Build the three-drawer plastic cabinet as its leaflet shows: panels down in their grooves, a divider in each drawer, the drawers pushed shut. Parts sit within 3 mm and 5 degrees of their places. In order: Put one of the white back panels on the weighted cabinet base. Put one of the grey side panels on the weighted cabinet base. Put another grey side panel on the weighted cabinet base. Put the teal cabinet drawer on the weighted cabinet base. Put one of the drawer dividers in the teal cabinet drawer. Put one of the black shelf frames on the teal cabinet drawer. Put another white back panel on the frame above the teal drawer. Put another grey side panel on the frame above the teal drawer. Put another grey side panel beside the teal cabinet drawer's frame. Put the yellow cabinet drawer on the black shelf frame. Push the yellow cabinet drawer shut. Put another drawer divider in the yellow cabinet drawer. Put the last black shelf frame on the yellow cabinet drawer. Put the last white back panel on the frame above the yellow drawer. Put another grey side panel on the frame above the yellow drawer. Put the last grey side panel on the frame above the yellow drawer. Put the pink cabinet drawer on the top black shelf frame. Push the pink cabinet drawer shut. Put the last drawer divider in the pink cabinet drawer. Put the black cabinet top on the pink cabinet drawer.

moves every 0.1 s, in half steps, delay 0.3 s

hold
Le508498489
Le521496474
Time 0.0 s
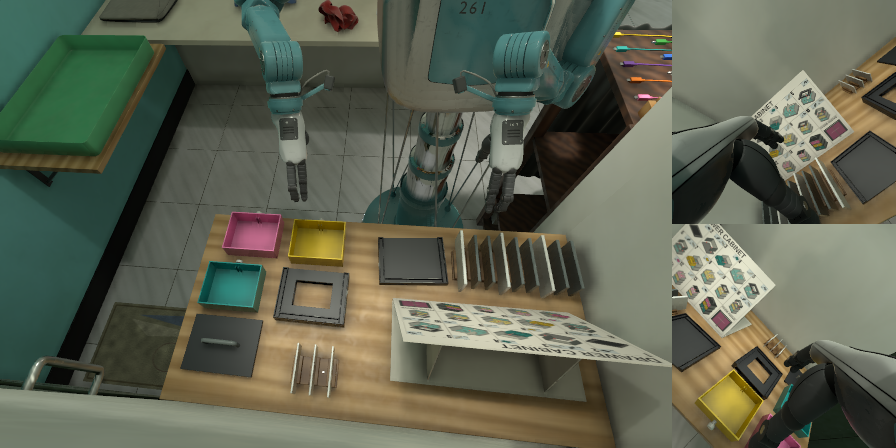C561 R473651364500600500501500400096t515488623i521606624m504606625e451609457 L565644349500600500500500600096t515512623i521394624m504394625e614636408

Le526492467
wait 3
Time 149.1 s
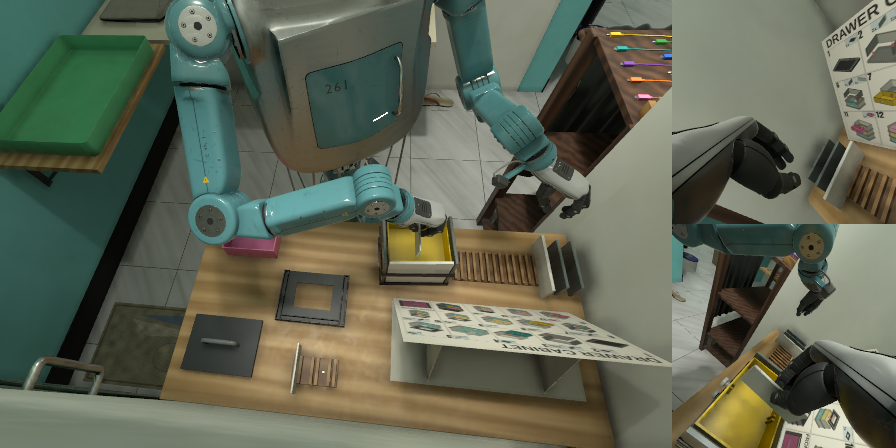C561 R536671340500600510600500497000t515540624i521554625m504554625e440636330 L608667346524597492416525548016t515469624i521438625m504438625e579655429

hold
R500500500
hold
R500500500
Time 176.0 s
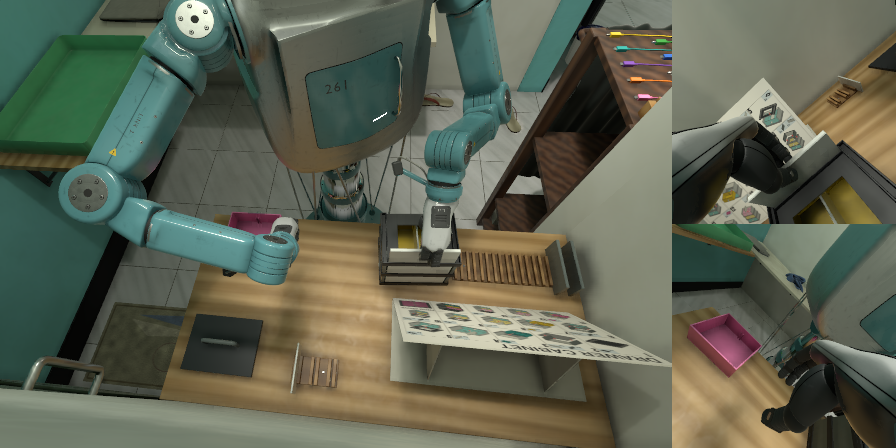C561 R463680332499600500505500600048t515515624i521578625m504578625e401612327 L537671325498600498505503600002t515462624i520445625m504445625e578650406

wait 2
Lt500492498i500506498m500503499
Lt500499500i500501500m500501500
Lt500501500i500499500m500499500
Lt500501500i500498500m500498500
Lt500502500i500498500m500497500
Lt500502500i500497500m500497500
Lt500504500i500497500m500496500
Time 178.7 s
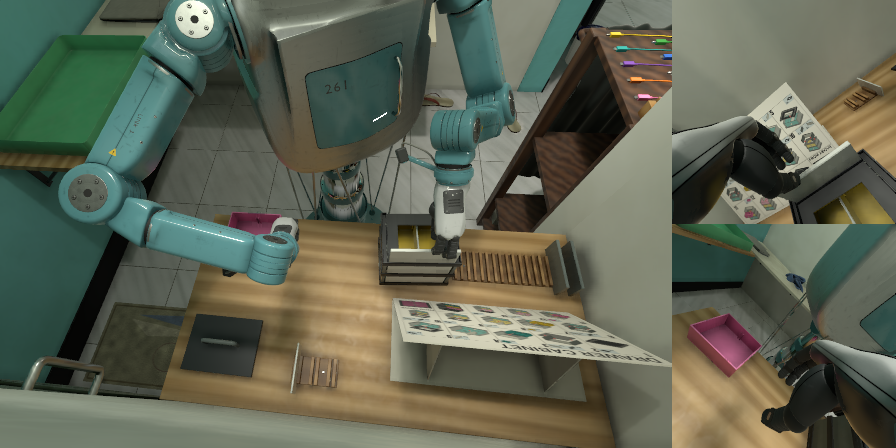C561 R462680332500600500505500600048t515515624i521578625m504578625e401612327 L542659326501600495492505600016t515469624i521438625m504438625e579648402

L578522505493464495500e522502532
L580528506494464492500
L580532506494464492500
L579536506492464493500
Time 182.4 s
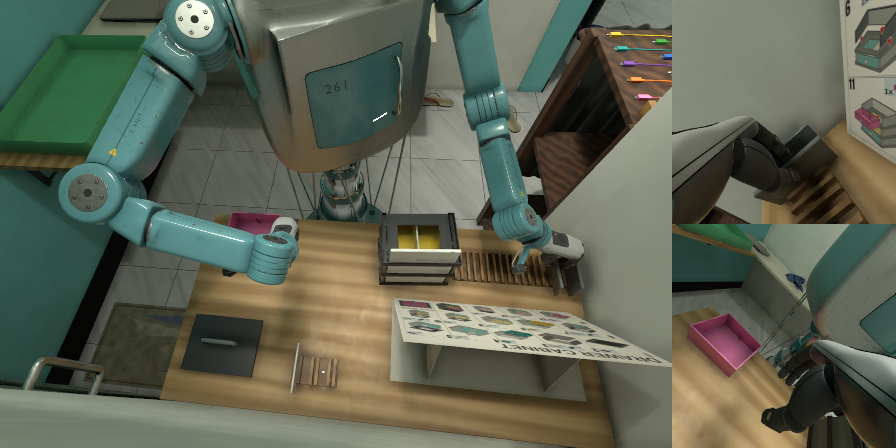C561 R462679332500600500505500600048t515515624i521578625m504578625e401612327 L622705330525597497404526510004t515464625i521445626m504445626e578650406

L500500500i499510496
Lt502485494i499511495m500507497
L496492502
L494474501i499511496
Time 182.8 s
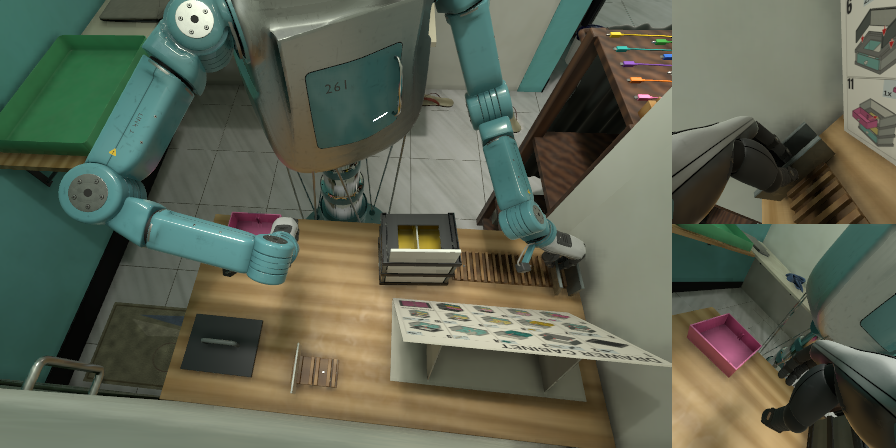C561 R463680332499600500505500600048t515515624i521578625m504578625e401612327 L621705330521598498403521510002t515462624i521445626m504444625e579649406

L490450503500502500500
L487430504498506501500
L487412511498514501500
L488398517498524501500e540496545
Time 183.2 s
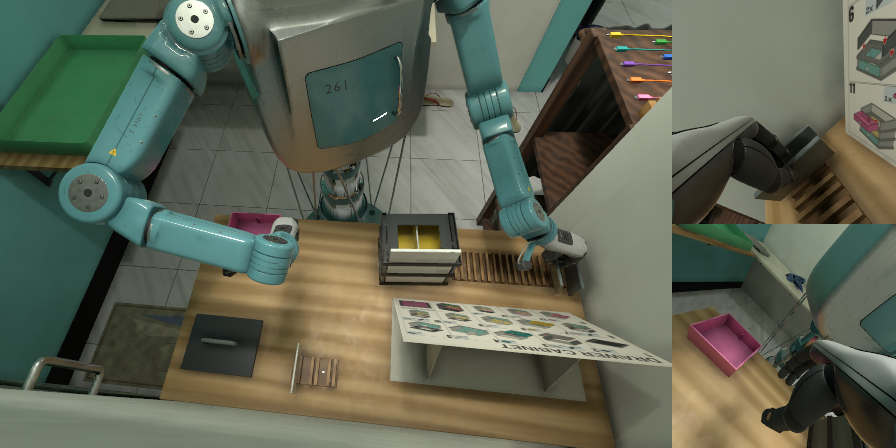C561 R463680332499600500505500600048t515515624i521578625m504578625e401612327 L620701331521598497403521510002t515462624i520445625m504445625e579650407

L488392521499532503500
L486392522502536504500
L484390521502536504500
L482390522503536505500e546474522
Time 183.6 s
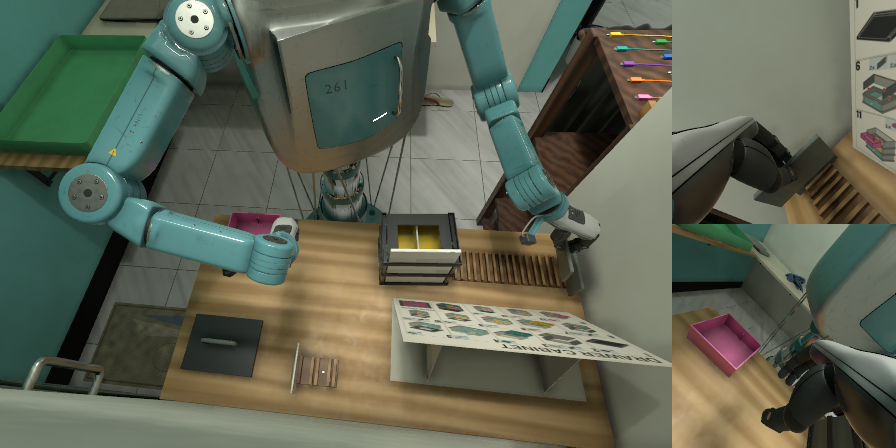C561 R462680332500600500505500600048t515515624i521578625m504578625e401612327 L617682333520598493405521523002t516462624i520445626m504445625e584650414

L484396521503532505500e545470511
L485406520503524505500
L489422514502516504500
L492444511502510504500t501485495m501505498
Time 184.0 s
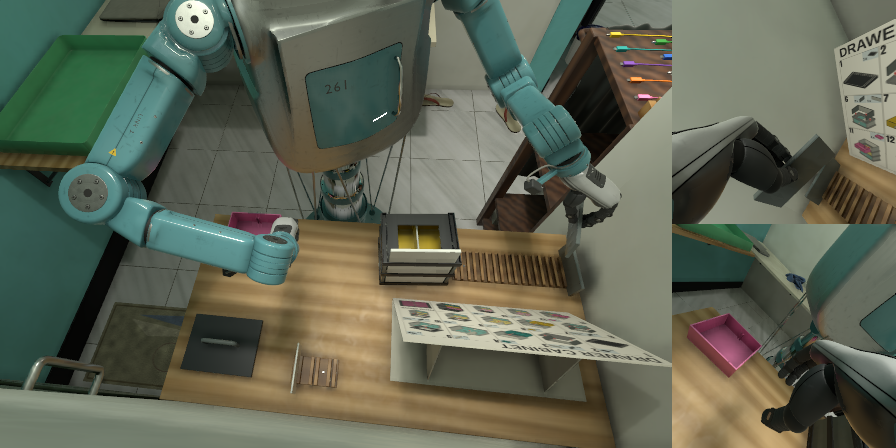C561 R462680332500600500505500600048t515515624i521578625m504578625e401612327 L614659338514598489413518547002t516462624i520445626m504445625e593646421

L495466504
L499484503
L500496500
hold
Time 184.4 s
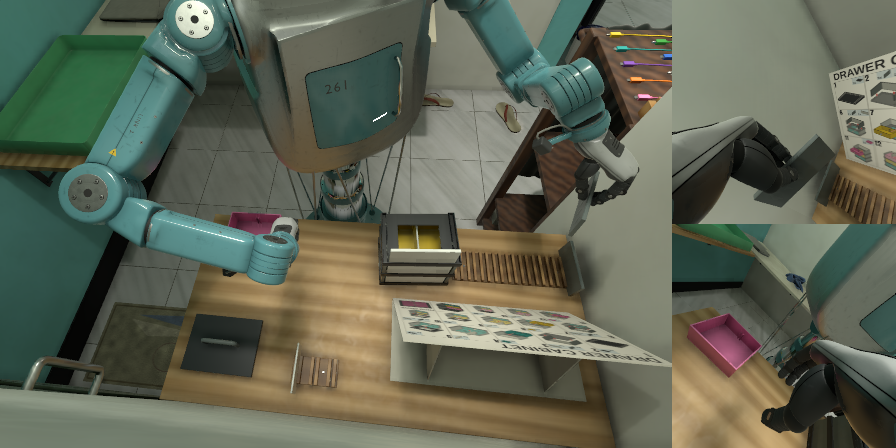C561 R462680332500600500505500600048t515515624i521578625m504578625e401612327 L611645341511599489419515556002t515462624i520445626m504445625e599641420

hold
B498498499
B492493495
B483486490
B474479485
L495496503499500498500 B467473481
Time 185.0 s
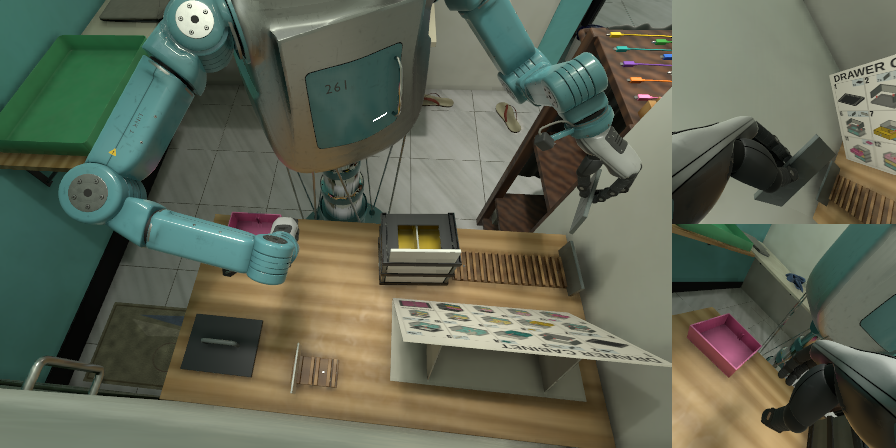C561 R462679332499600500505500600048t515515624i521578625m504578625e401612327 L611644341510599489419515556002t515462624i520445626m504445625e599641419

B461468477
B456464474
B452462472
B450461471
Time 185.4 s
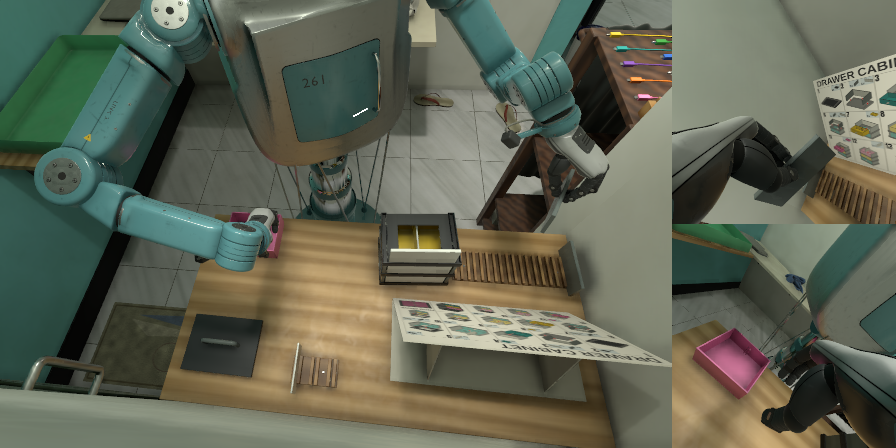C561 R446679340499600500509500600048t515515624i521578625m504578625e385612337 L595644342510599489421515560002t515462624i520445626m504445625e587641420

B450460471
B451461472
B454464473
B459468476
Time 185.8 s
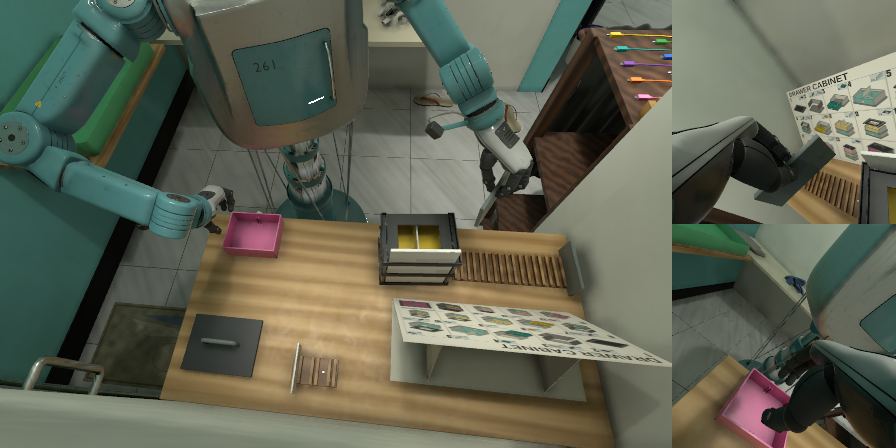C561 R416680357500600500518500598048t515515624i521578625m504578625e355612359 L564644346510599488426515566002t515462624i520445626m504445625e563641425

B466472480
B473477484
B480484488
B489491493
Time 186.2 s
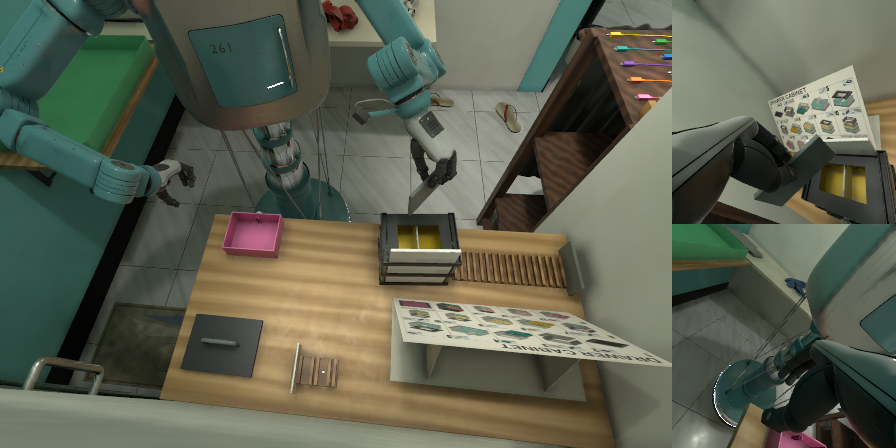C561 R388679376500600500526500597048t515515624i521578625m504578625e327612384 L535643353509599487432515572002t515462624i520445626m504445625e540641432

hold
hold
hold
hold
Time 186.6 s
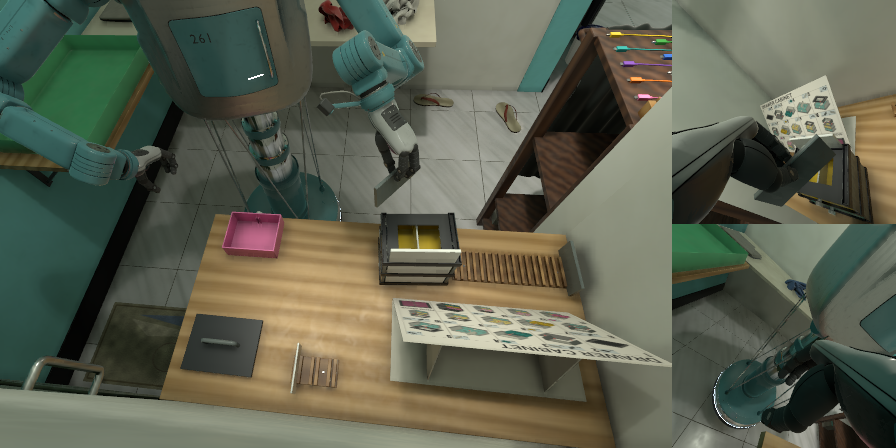C561 R375679386500600500529500596048t515515624i521578625m504578625e315612395 L521643357508599487435516574002t515462624i520445626m504445625e530641435

hold
Lt500486495
hold
hold
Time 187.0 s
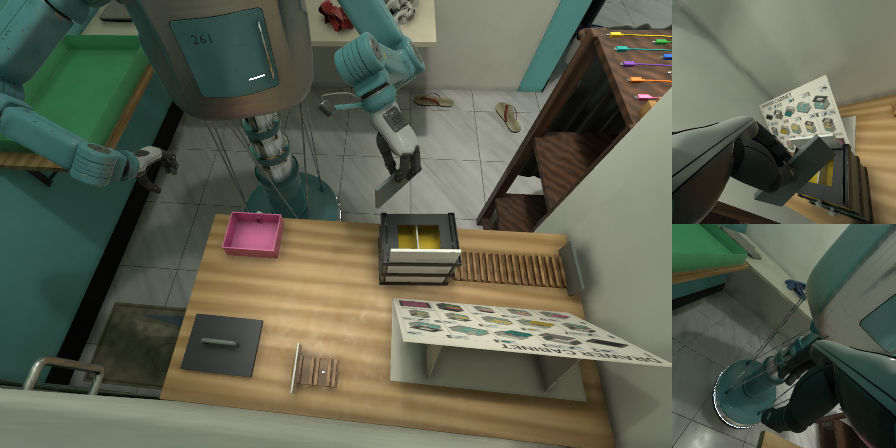C561 R376679385500600500529500596048t515515624i521578625m504578625e315612395 L522644357508599487435515574002t515462624i520445626m504445625e530641435

hold
L516506492500496500500
L533512482501490502500
L548512475504482503500
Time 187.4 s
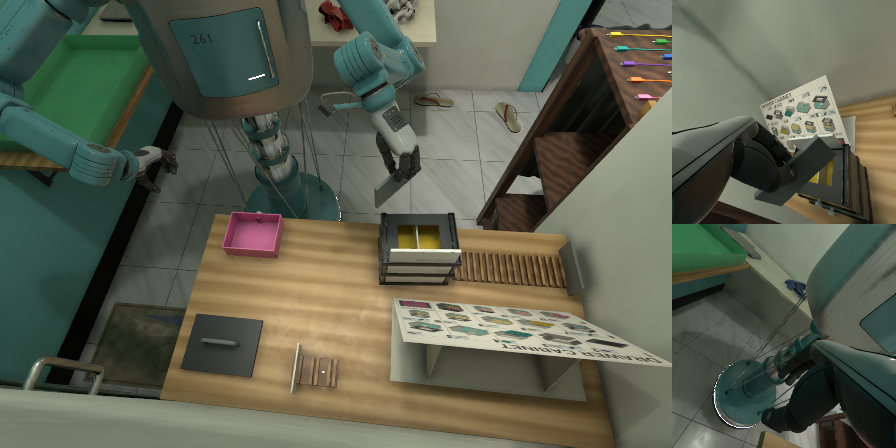C561 R376680385500600500529500596048t515515624i521578625m504578625e315612395 L522644357508599487435515574002t515462624i520445626m504445625e530641435

L554506469504476503500
L557498466505470502500
L557494466505466502500
L560496467503466501500
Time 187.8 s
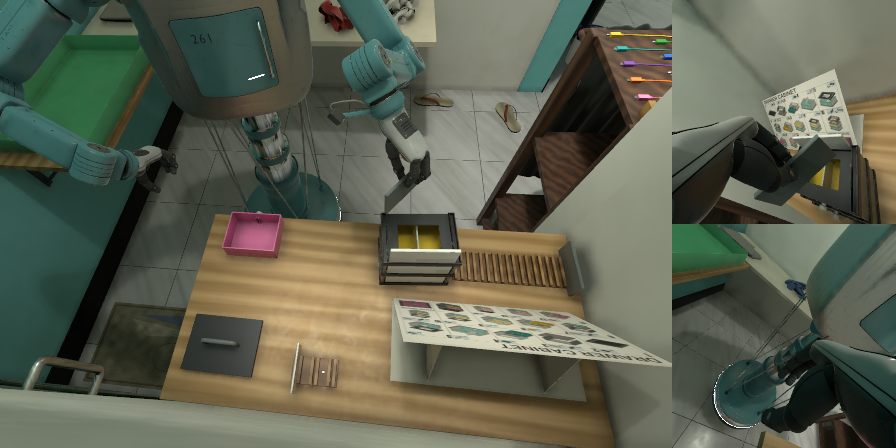C561 R376679385500600500529500596048t515515624i521578625m504578625e315612395 L528646354508599489430513570002t515462624i520445626m504445625e530640434

L560498467503466501500
L559502471504466503500
L559506474504466503500
L551508477504466505500
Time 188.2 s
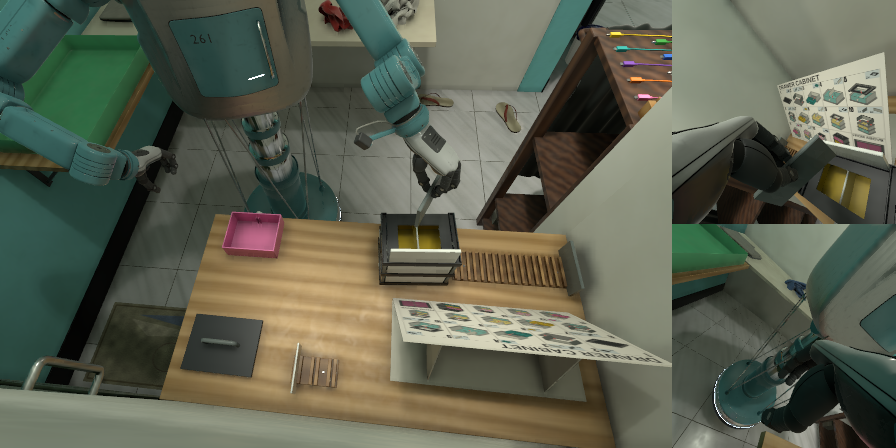C561 R376680385500600500529500596048t515515624i521578625m504578625e315612395 L540645346508600494415510552002t515462624i520445626m504445625e528636425

L545510483506468504500
L536518487506470504500
L529526491504472505500
L519538493504476503500
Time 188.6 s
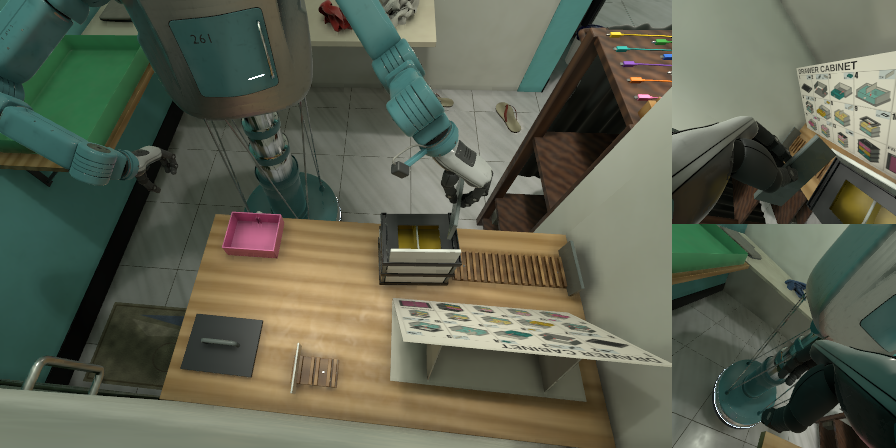C561 R376679385499600500529500596048t515515624i521578625m504578625e315612395 L552646341505600499405505530002t515462624i520445626m504445625e526629416

L513546496503482501500
L505554497501488502500
L504556498
L502550499500498500500
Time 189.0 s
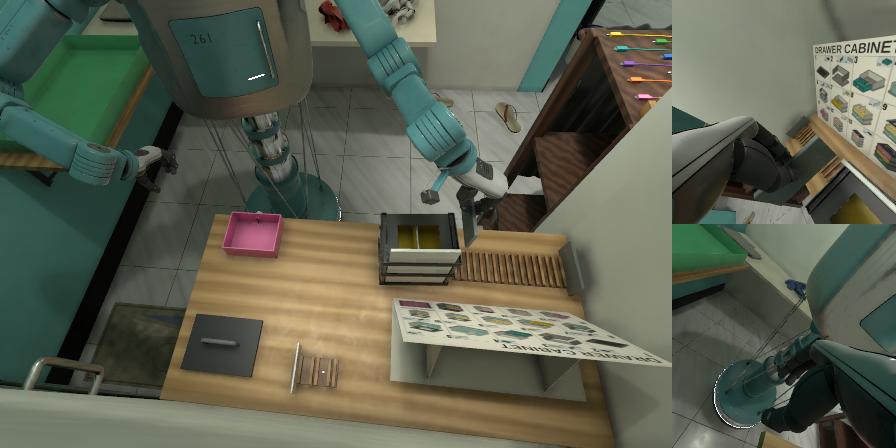C561 R376679385500600500529500596048t515515624i521578625m504578625e315612395 L558652339502600504400501510002t515462624i520445626m504445625e523624409

L500536500
L500520500
hold
hold
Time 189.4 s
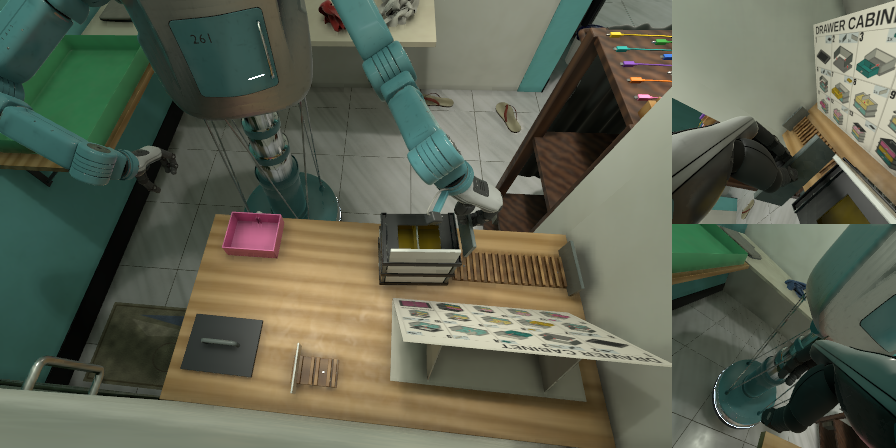C561 R376679385500600500529500596048t515515624i521578625m504578625e315612395 L559663339500600505400500504002t515462624i520445626m504445625e521626409

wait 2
L498502501
L494504501500502496500
L489506501499504494500
L487506502499506494500
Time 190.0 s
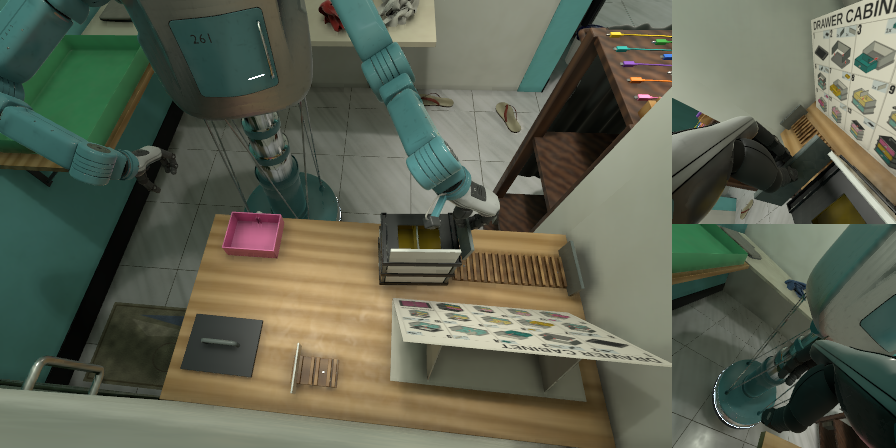C561 R376679385500600500529500596048t515515624i521578625m504578625e315612395 L559666338501600505400500504002t515462624i520445626m504445625e520626409

L489506501500506496500
L496510500
L499510498502500499500
L500508496
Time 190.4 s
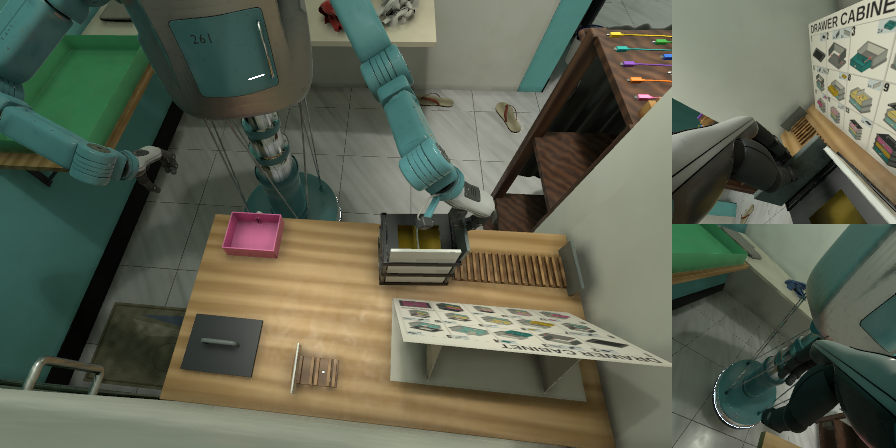C561 R376680385500600500529500596048t515515624i521578625m504578625e315612395 L558667339504600504400504506002t515462624i520445626m504445625e520629410

L499504494
L499504498496500500500
L499506503491500500500
L501508506491500500500
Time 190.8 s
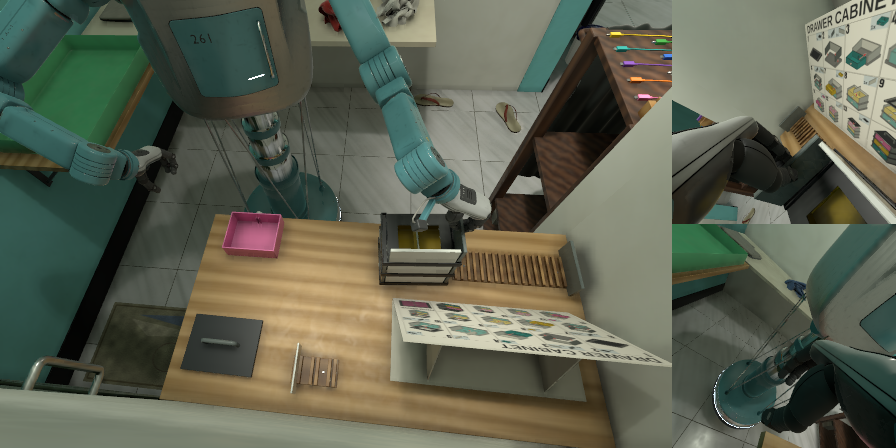C561 R376679385500600500529500596048t515515624i521578625m504578625e315612395 L557669338505600506400505508002t515462624i520445626m504445625e519629410

L501506506494500501500
L500506504
L501506502498500501500
hold
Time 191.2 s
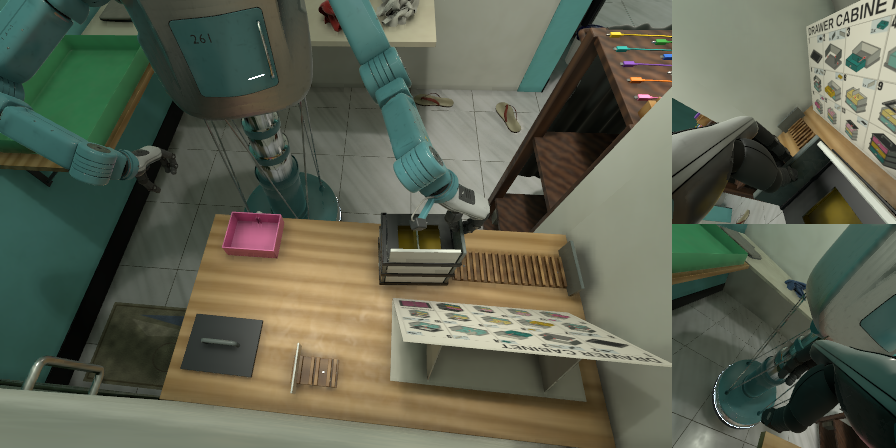C561 R376679385500600500529500596048t515515624i521578625m504578625e315612395 L557670338506600501400506507002t515462624i520445626m504445625e519631412

hold
L500502500
hold
hold
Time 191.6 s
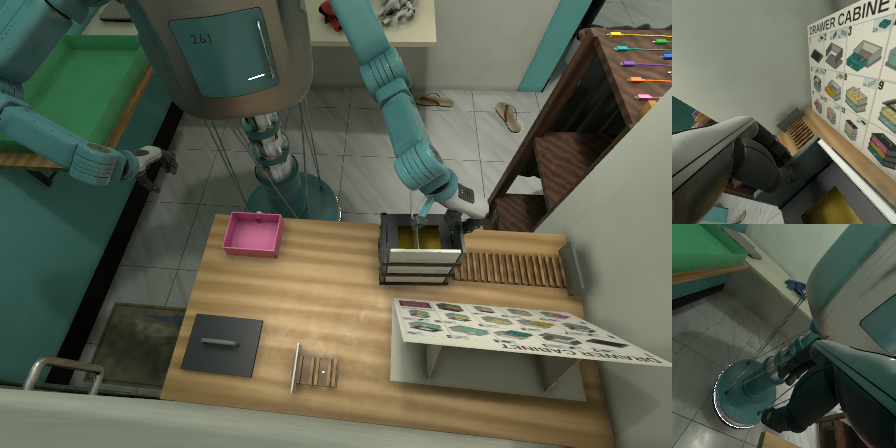C561 R376680385500600500529500596048t515515624i521578625m504578625e315612395 L557671339505600499400505507002t515462624i520445626m504445625e520632414

Lt501491497i500508497m500504498
Lt500497499i500502499m500501499
Lt500501500i500499500m500499500
Lt500501500i500498500m500498500
Lt500502500i500498500m500498500
Lt500502500i500498500m500497500
Lt500506500i500494500m500494500
Lt500504500i500495500m500495500
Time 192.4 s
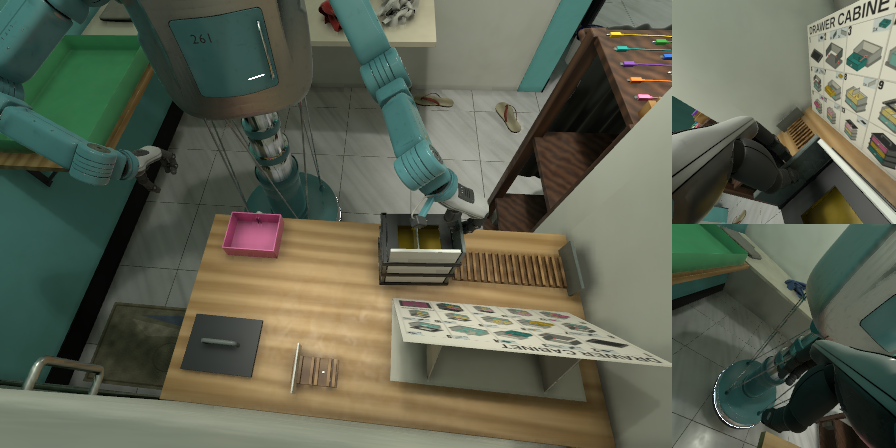C561 R376680385500600500529500596048t515515624i521578625m504578625e315612395 L557671339505600499400505507006t515464624i520443626m504443626e520632414

hold
hold
hold
hold
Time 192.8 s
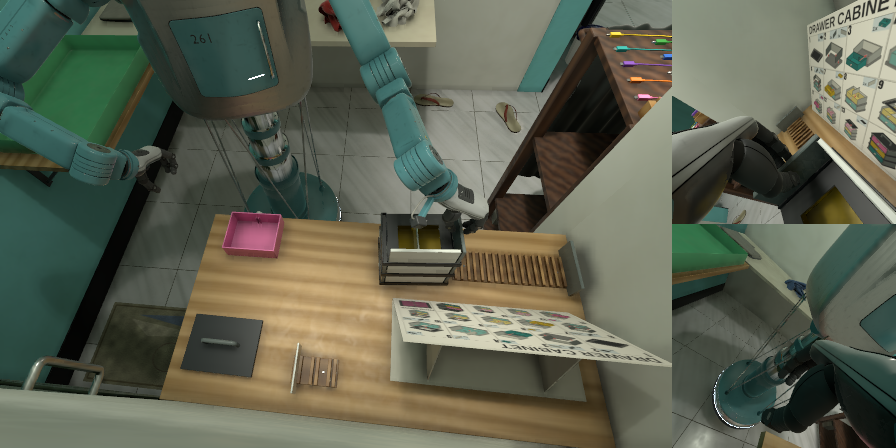C561 R376679385500600500529500596048t515515624i521578625m504578625e315612395 L557671339505600499400505507015t515468624i521438626m504438625e520632414

L500488500e509494500
L500476500
L500468500
L498468501t500501500i501500500
L495462507499502494500
L490460516498504487500
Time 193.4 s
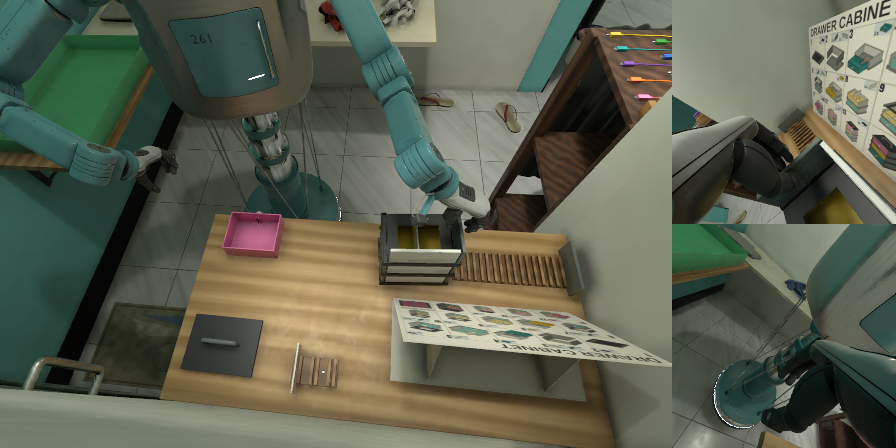C561 R376680385500600500529500596048t515515624i521578625m504578625e315612395 L557668339505600499400505507016t515468624i521437626m504437625e521631414

L482474531498506483500
L473492546496510478500
L457506563493514472500
L443508576494516470500
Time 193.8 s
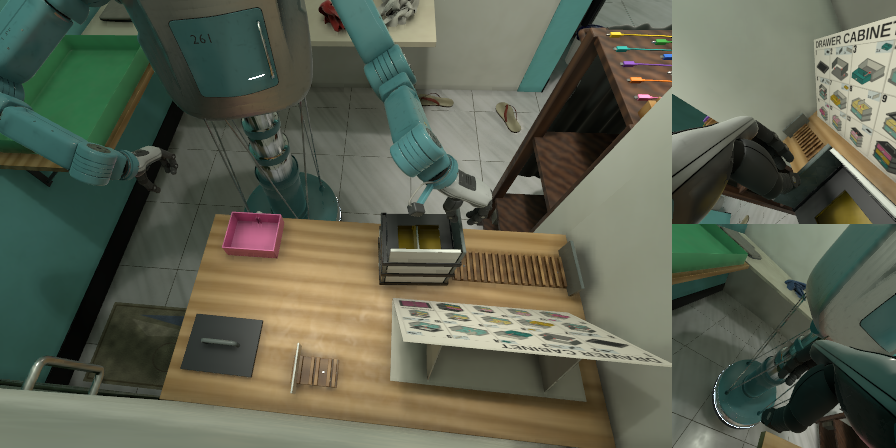C561 R376680385500600500529500596048t515515624i521578625m504578625e315612395 L556661340509600498401510509017t515469624i521437626m504437625e522632415

L434496580495520471500e519536586
L430482580496522473500e519524577
L435472573497520475500e497528563
L445468565499514479500e474534552
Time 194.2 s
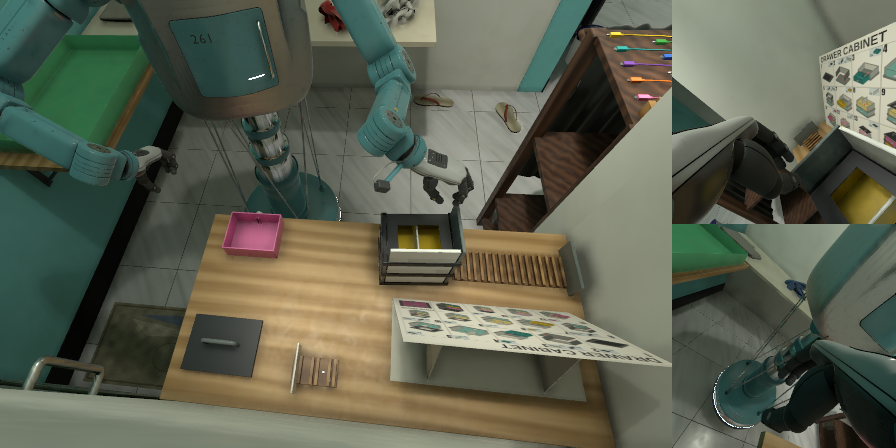C561 R376679385500600500529500596048t515515624i521578625m504578625e315612395 L548660353528596492406529517017t515469624i521437626m504437625e525642430

L460472550500508487500e465532537
L473480535501504493500e469524524
L486490518e480514510
hold
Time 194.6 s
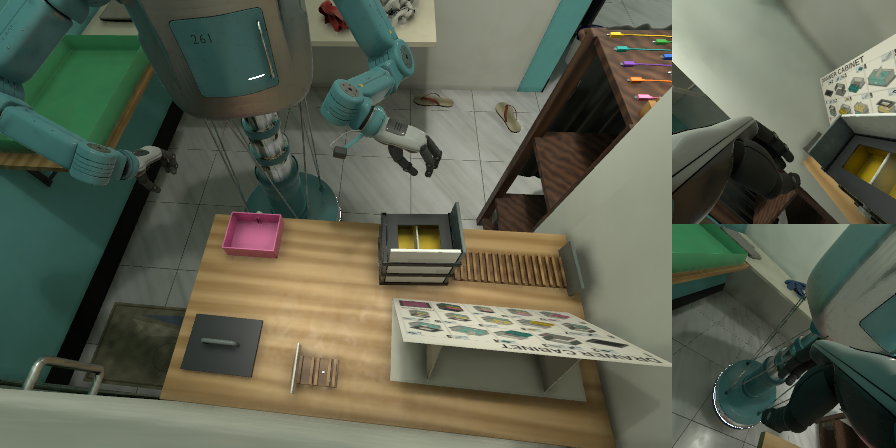C561 R376679385500600500529500596048t515515624i521578625m504578625e315612395 L536654368543589483416546529017t515469624i521437626m504437625e525648445

hold
hold
hold
B502502501
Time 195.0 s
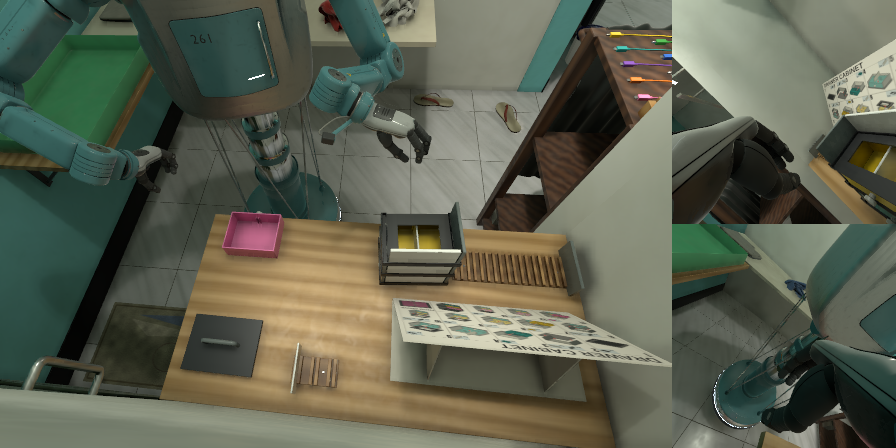C561 R376680385500600500529500596048t515515624i521578625m504578625e315612395 L532651373546587483418549530017t515469624i521437626m504437625e521651448

B508507505
B517514510
B525521515
B532528519
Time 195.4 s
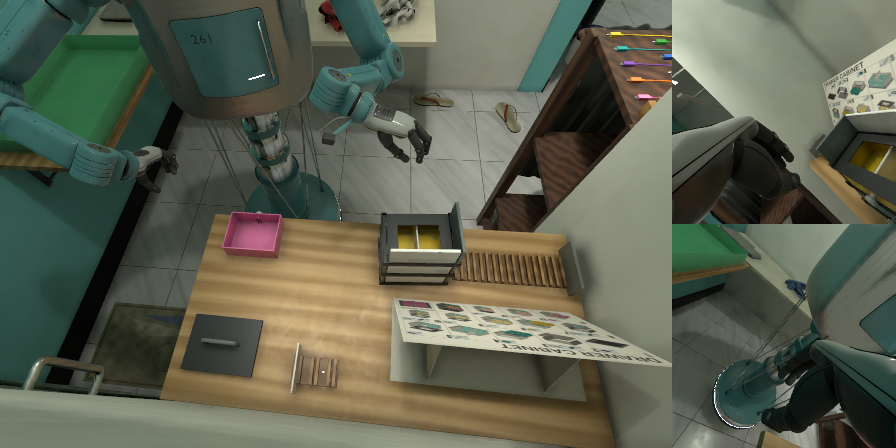C561 R376679385500600500529500596048t515515624i521578625m504578625e316612395 L533651373546587483418549530017t515469624i521437626m504437625e521651448

B538533523
B543537526
B546541528
B548542529
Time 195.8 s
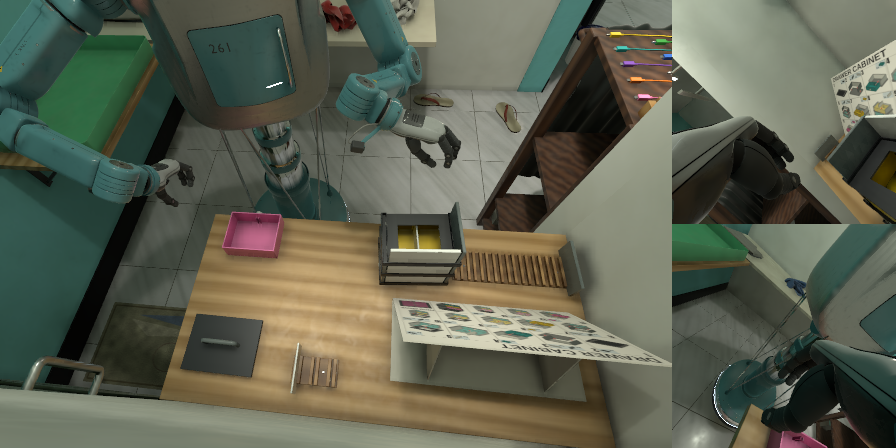C561 R393680372500600500524500597048t515515624i521578625m504578625e329612382 L549651368547587485417549526017t515469624i521437626m504437625e532651443

B548542529
B546541528
B544539527
B540535524
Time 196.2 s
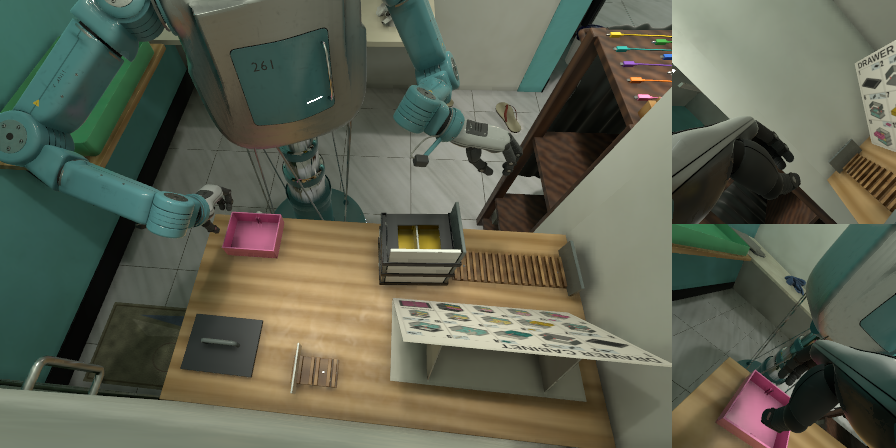C561 R423679352499600500516500599048t515515624i521578625m504578625e357612357 L579652362547587490415549519017t515469624i521437626m504437625e554651436

B534530521
B527524517
B520517512
B512510507
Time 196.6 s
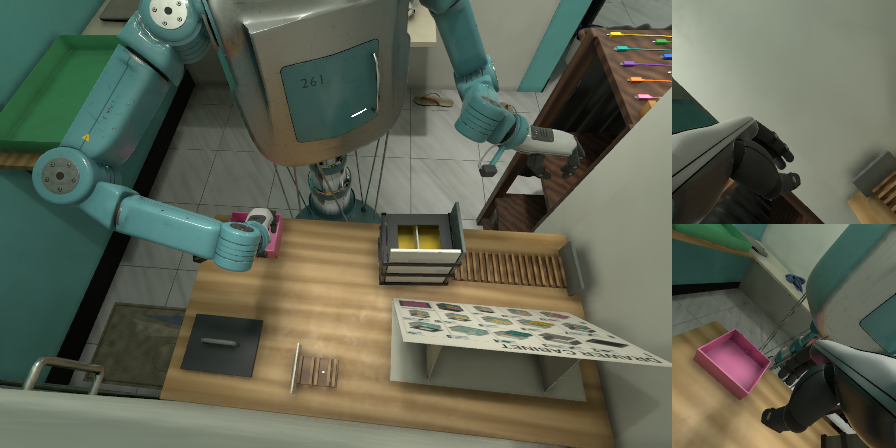C561 R452680337499600500508500600048t515515624i521578625m504578625e387612335 L607652359548588494413548512017t515469624i521437626m504437625e577651430

hold
hold
L502516490e485508496 B500500500
L515538475e465518492
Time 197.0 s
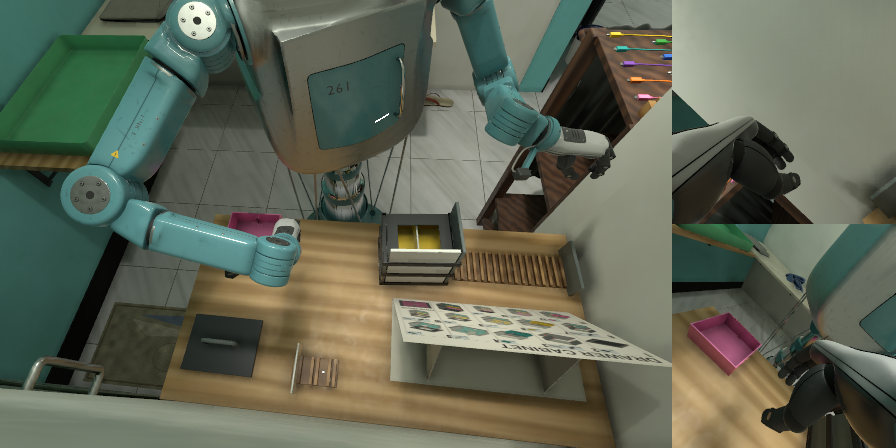C561 R464680331499600500504500600048t515515624i521578625m504578625e402612326 L618652358548588495413548509017t515469624i521437626m504437625e588651428

L523560460501498502500e449524482
L521574452501498502500e457516474
L512586446
L506594444496500497500
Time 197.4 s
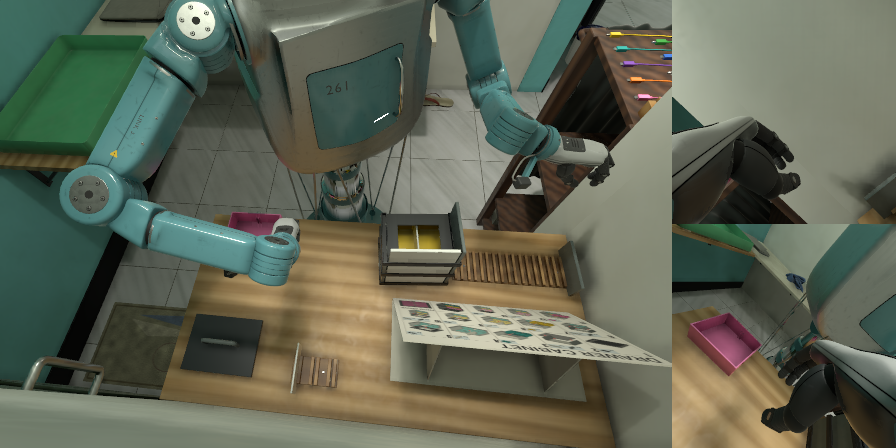C561 R463680331499600500504500600048t515515624i521578625m504578625e402612326 L620657355548588496413548509017t515469624i521437626m504437625e584653428

L511590444496502495500
L519578442
L536564441
L548554443
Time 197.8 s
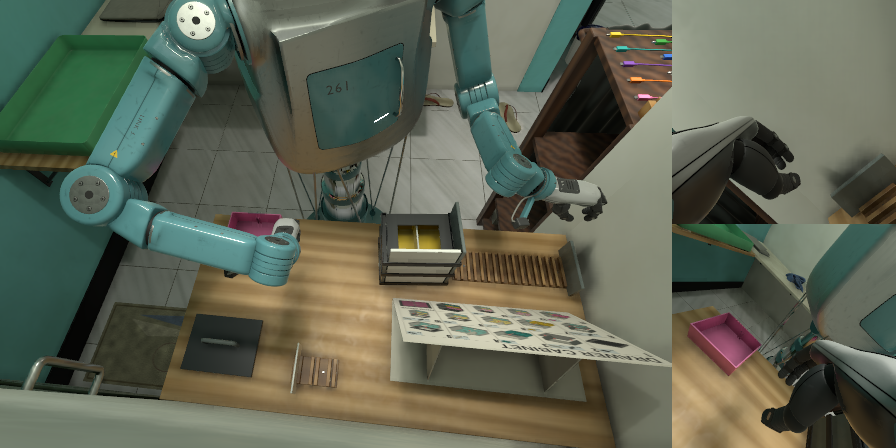C561 R463680331499600500504500600048t515515624i521578625m504578625e402612326 L622675344548587496413549507017t515469624i521437626m504437625e577656422

L545546456
L531542472e518478463
L517536485500502500500e516484477
L511528495
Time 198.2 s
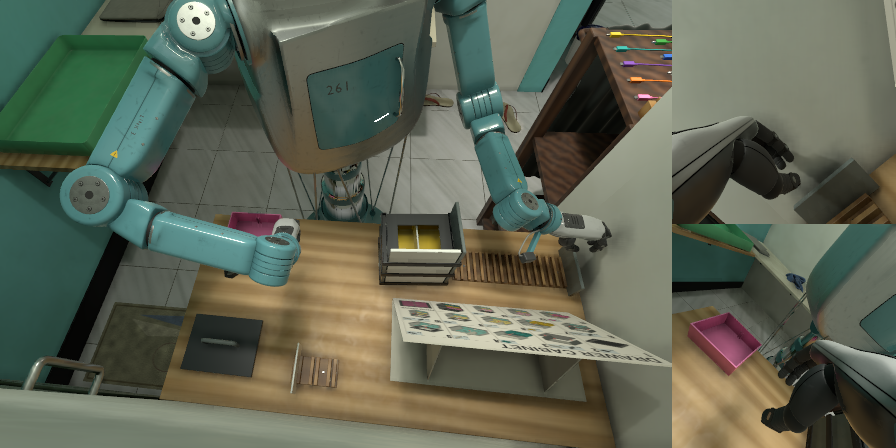C561 R463680331499600500504500600048t515515624i521578625m504578625e402612326 L630689332549587495413549508017t515469624i521437626m504437625e576653411

L505518497
Lm500498500
L504504500
hold
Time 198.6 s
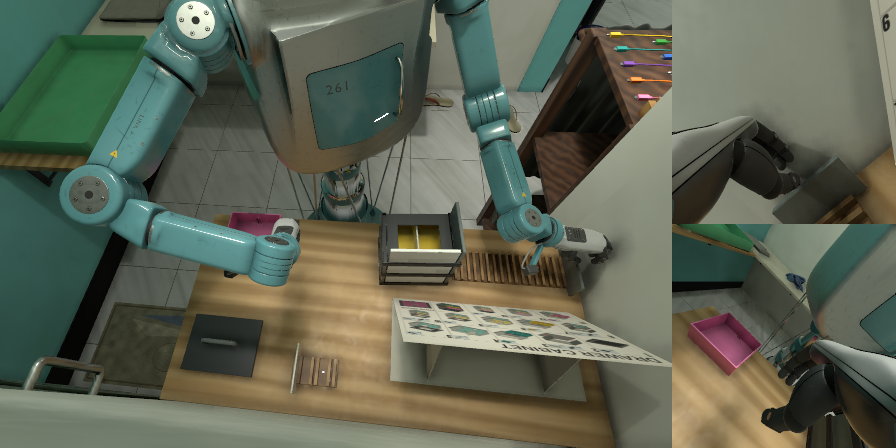C561 R463680331500600500504500600048t515515624i521578625m504578625e402612326 L633696329550587495414550509016t515469624i521437626m504439625e577650405

Lm500497501
hold
Lm500497501
hold
Lm500497501
L504506503500498500500m500496501
L497516504502498495500
L495526504500500491500
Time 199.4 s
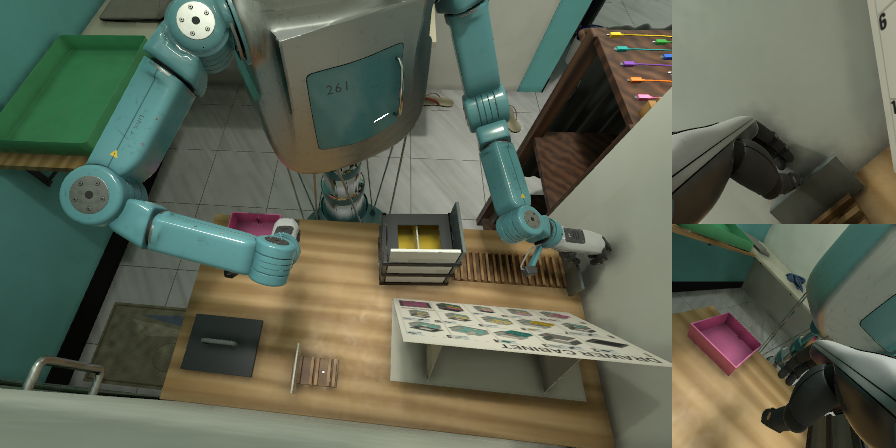C561 R463680331500600500504500600048t515515624i521578625m504578625e402612326 L633696329550587495414550509016t515469624i521437626m504438625e577650405

L495530503
L496530502501500497500t500495500i500506500m500505500
L498528501
L498520501501500506500i500506499m500506499
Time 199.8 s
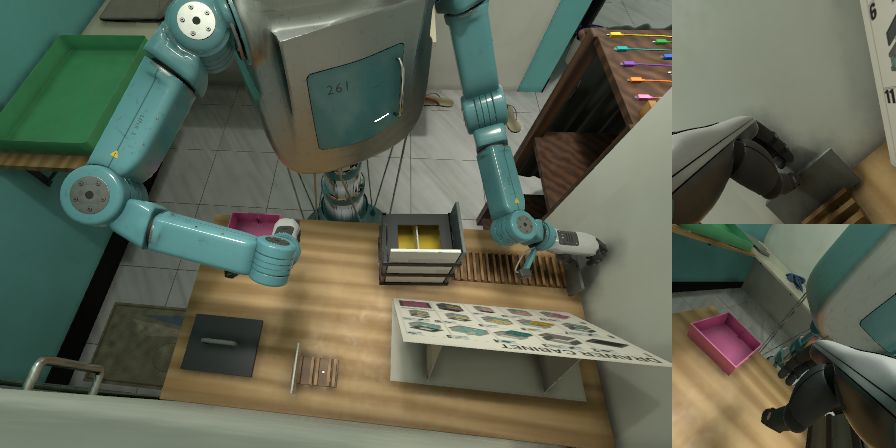C561 R463680331499600500504500600048t515515624i521578625m504578625e402612326 L632700330554584495416554508018t515469624i521437626m504435626e576650403

L497508499501500521500t500496500i500507499m500506499
L496502500502500532500t500501500i500502500m500506500
L496500500501500535500i499500500
L498500501502500528500m500505500
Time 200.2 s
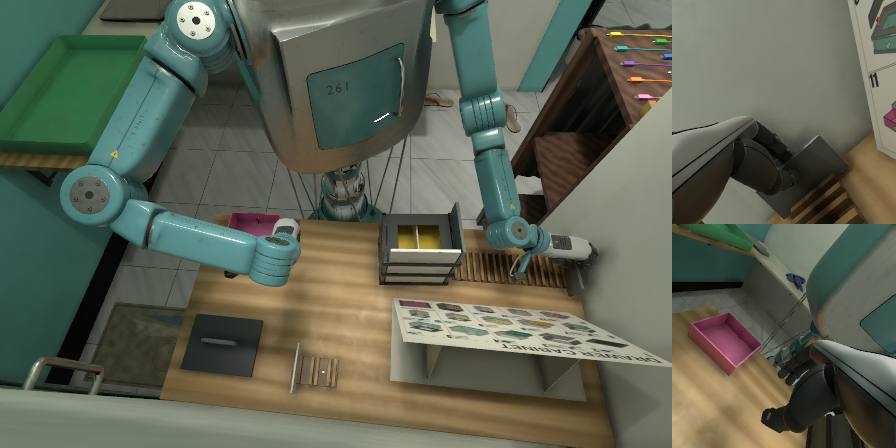C561 R463680331499600500504500600048t515515624i521578625m504578625e402612326 L631705330551586496415551508008t515465624i522443626m504441625e574649401

Lt501496499i499503499m500501499
Lt501490497i500507498m500502498
Lt502484495i500511496m500503497
Lt501484495i500510496m501505497
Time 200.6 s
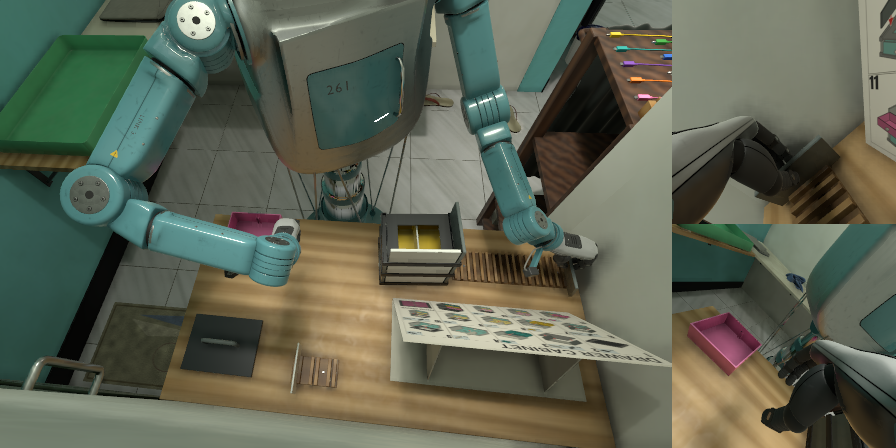C561 R463679331500600500504500600048t515515624i521578625m504578625e402612326 L630705330532595498406532509007t515466624i521444625m504446626e576650403

L497496499
L496484500t501486495
L489466501500502500500m500505498
L480446501500510500500
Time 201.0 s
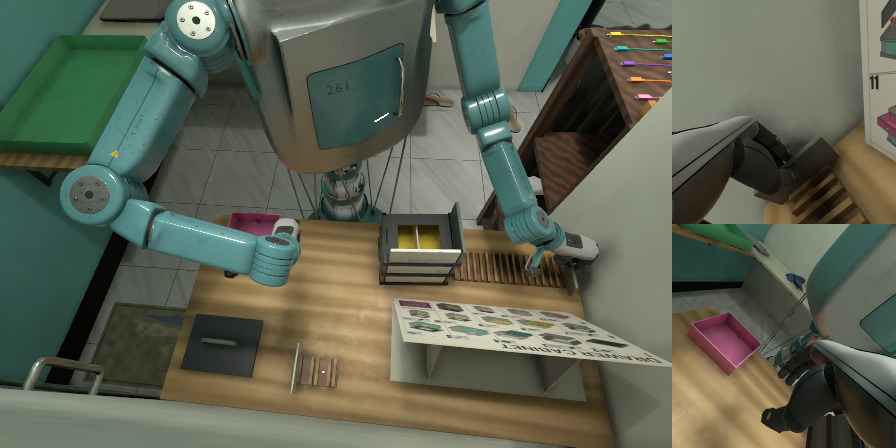C561 R463680331499600500504500600048t515515624i521578625m504578625e402612326 L630705330532595498406532509002t515463624i522446625m504446625e576650403

L470432499503520501500
L461428497504530500500
L453428494504534500500e520506541
L448432494502536499500
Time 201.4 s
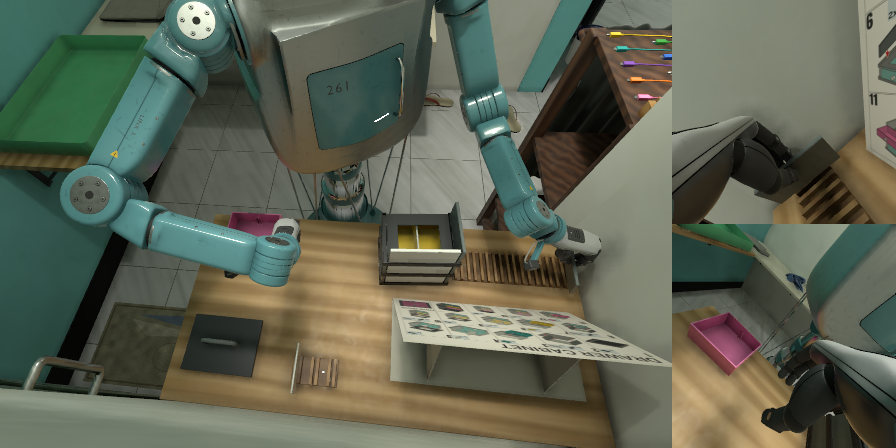C561 R463680331500600500504500600048t515515624i521578625m504578625e402612326 L627697330531595496406532514002t515463624i522447625m504445625e577651407

L448436494502538499500
L448442494504538500500
L447444492504536500500
L447448492504536500500
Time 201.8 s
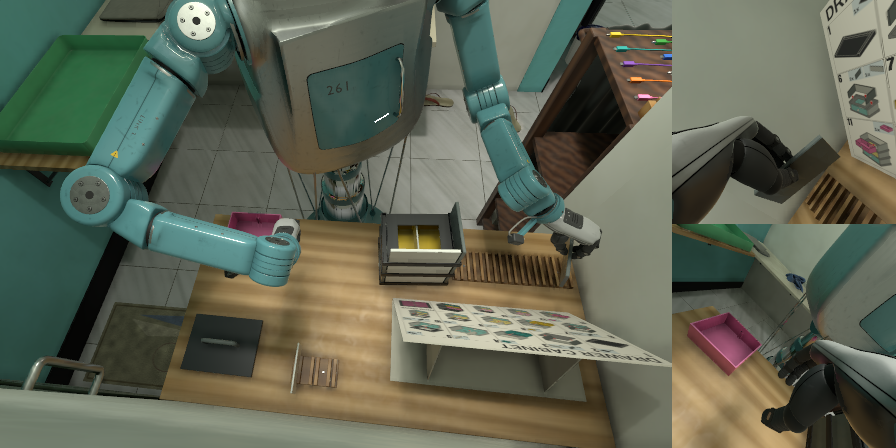C561 R463680331500600500504500600048t515515624i521578625m504578625e402612326 L617682329530595490413531537002t515463624i522447625m504445625e580653415

L447450492503538501500
L448452494503538501500
L448454494503536501500
L449458496504536500500e524486499
